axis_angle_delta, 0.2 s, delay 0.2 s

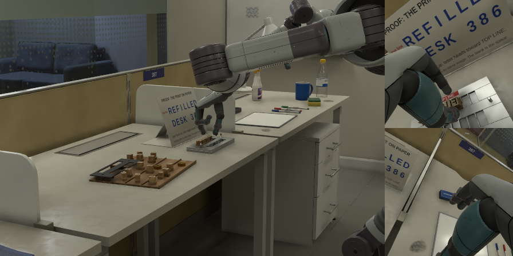R 648 -249 287, 0 0 -100, 100 0 0, 119, tips 21 -14 152, 30 130 154, 6 130 155. L 725 101 58, -2 0 -100, -97 -25 2, 14, tips 21 -34 153, 23 -83 155, 8 -54 92. Base. Camera -602 2032 555, 58 -79 -20, -81 -59 0

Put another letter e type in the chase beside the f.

right position: 0.0 0.0 0.0; index: 0.0 0.0 0.0
left position: -2.2 7.1 2.7; rotation: 0.14 -0.03 0.99 1.7; gripper: 1.5; thumb: 0.0 0.0 0.0; index: 0.0 0.0 0.0; middle: 0.0 0.0 0.0
base: 0.0 0.0 0.0
